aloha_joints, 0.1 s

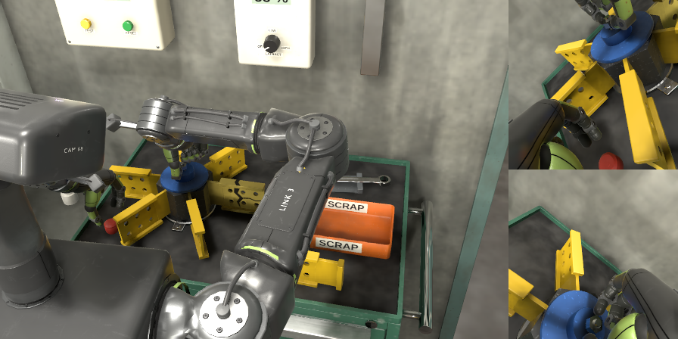R joints 101 17 -95 97 62 -82 85, 527 3 1066, 1 1 -100, 100 -4 1, 12, tips 17 28 106, 17 66 108, 6 43 74, -10 40 66, -21 39 60. L joints 96 54 -98 130 55 -70 70, 433 148 1016, 1 0 -100, -97 24 -1, 42, tips 15 -18 124, 24 -76 125, 6 -75 125, -10 -40 66, -22 -39 59. Torso joints 460. Base. Camera -324 -349 1762, 77 18 -62, 18 -98 -6
[1.674, 0.947, -1.714, 2.277, 0.964, -1.216, 1.224, 0.44, 0.015, -0.018, 0.124, 0.024, -0.076, 0.125, 0.006, -0.075, 0.125, -0.010, -0.040, 0.066, -0.022, -0.039, 0.059, 1.758, 0.302, -1.658, 1.700, 1.089, -1.432, 1.491, 0.13, 0.017, 0.028, 0.106, 0.017, 0.066, 0.108, 0.006, 0.043, 0.074, -0.010, 0.040, 0.066, -0.021, 0.039, 0.060, 0.460, 0.000, 0.000, 0.000]

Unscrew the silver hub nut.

[1.681, 0.948, -1.710, 2.278, 0.974, -1.219, 1.221, 0.44, 0.015, -0.019, 0.124, 0.024, -0.075, 0.125, 0.006, -0.075, 0.125, -0.010, -0.040, 0.066, -0.022, -0.040, 0.059, 1.779, 0.145, -1.678, 1.553, 1.157, -1.700, 1.884, 0.12, 0.018, 0.029, 0.107, 0.017, 0.066, 0.107, 0.006, 0.044, 0.074, -0.010, 0.040, 0.065, -0.021, 0.039, 0.060, 0.457, 0.000, 0.000, 0.000]
